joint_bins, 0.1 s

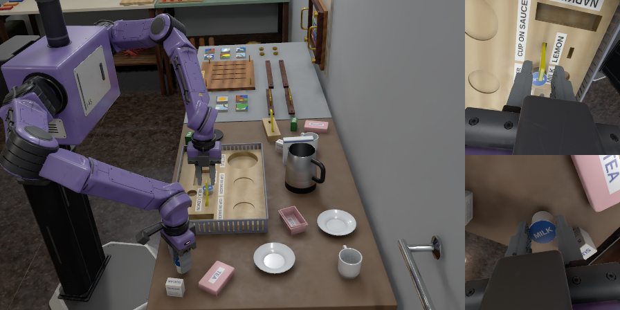R joints 112 61 33 101 -69 -61 3, 459 -373 41, 0 0 -100, 73 -68 0, 34. L joints 108 -17 49 65 -28 -71 1, 480 -121 127, -3 -1 -100, -99 -15 3, 27. Torso joints 765. Base. Camera 769 -1174 937, -16 82 -56, 99 16 -5

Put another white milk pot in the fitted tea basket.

135 127 127 135 130 124 136 88 134 132 128 136 130 129 132 74 128 128 128 128
